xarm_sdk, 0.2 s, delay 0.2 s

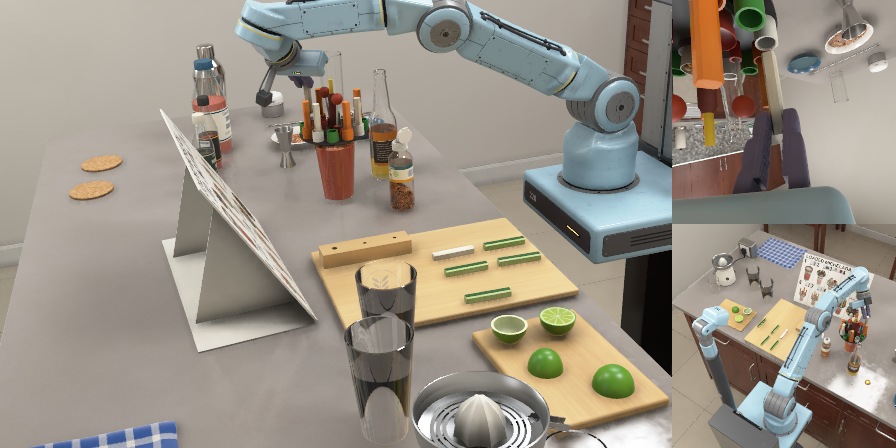R 653 -129 251, -41 -54 -74, 80 -60 -1, 11. Base. Camera 930 1490 714, -18 -89 -43, -97 23 -8
arm.set_servo_cartesian([653.4, -129.1, 251.3, -179.5, 42.2, 53.7])
arm.set_gripper_position(132)
base.move(0.0, 0.0, 0.0)

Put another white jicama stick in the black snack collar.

arm.set_servo_cartesian([654.2, -126.1, 244.4, -180.8, 41.8, 52.8])
arm.set_gripper_position(85)
base.move(0.0, -0.1, 0.0)
